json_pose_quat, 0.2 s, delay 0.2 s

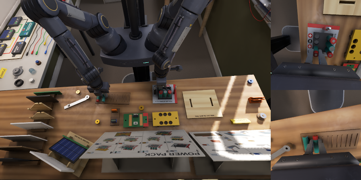R 369 -204 872, 0 0 -100, 8 100 0, 17. L 347 135 914, 0 0 -100, 100 -4 0, 17. Base. Camera 787 77 1659, -49 -10 -87, 0 99 -11
{"right": {"position": [0.369, -0.204, 0.872], "rotation": [0.001, -0.039, -0.999, 0.000], "gripper": 0.017}, "left": {"position": [0.347, 0.135, 0.914], "rotation": [0.001, 0.720, 0.694, 0.000], "gripper": 0.017}, "base": [0.000, 0.000, 0.000]}

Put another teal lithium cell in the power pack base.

{"right": {"position": [0.368, -0.204, 0.875], "gripper": 0.000}, "left": {"position": [0.347, 0.135, 0.916], "gripper": 0.032}}
